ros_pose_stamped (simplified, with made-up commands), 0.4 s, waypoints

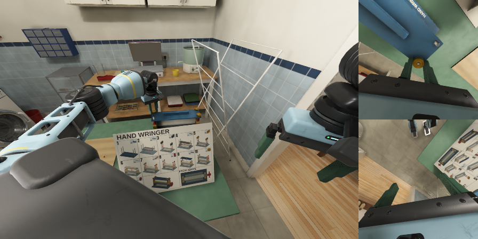R 346 -116 1193, 0 0 -100, 0 100 0, 110. L 580 459 997, -1 1 -100, -88 47 1, 27. Base. Head 27 40. Camera 108 39 1438, 68 35 -64, 45 -89 0
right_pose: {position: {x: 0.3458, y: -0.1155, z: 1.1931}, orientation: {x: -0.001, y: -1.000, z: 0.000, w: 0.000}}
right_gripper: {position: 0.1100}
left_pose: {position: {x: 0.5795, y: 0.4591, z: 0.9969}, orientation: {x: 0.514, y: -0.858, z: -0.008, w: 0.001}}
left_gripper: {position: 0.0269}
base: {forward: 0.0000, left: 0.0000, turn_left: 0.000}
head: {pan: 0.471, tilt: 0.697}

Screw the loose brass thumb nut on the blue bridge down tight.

right_pose: {position: {x: 0.3461, y: -0.1161, z: 1.1928}, orientation: {x: -0.001, y: -1.000, z: 0.000, w: 0.000}}
left_pose: {position: {x: 0.5809, y: 0.4570, z: 0.9968}, orientation: {x: 0.141, y: -0.990, z: -0.007, w: 0.008}}
left_gripper: {position: 0.0419}
base: {forward: -0.0002, left: 0.0001, turn_left: 0.000}
